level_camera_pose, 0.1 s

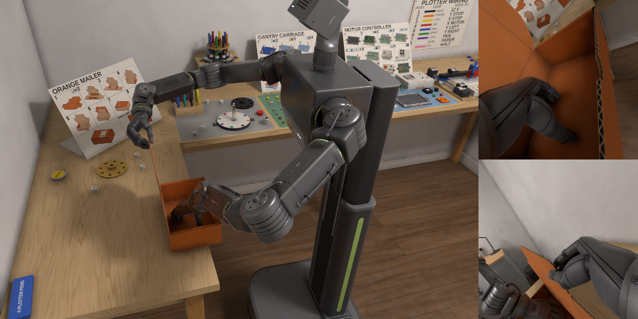R -271 649 1013, 62 41 -66, -73 -1 -69, 0, tips 15 32 103, 17 44 105, 3 42 104, -11 39 102, -23 41 92. L -154 905 933, 0 100 0, 82 1 -57, 66, tips 12 1 105, 17 -76 105, 3 -79 104, -10 -82 102, -24 -82 89. Base. Camera 1769, 0 57 82, 100 -1 0
R432662503562541434427499431000t500500500i500500500m500500500r500500500l500500500 L462726483500600500582501443066t500500500i500500500m500500500r500500500l500500500 B500500500

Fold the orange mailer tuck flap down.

R434662504554549431430481431000t503529483i499481489m501490494 L462729483501600499582498443069t500501500i500496500m500499501r500501500
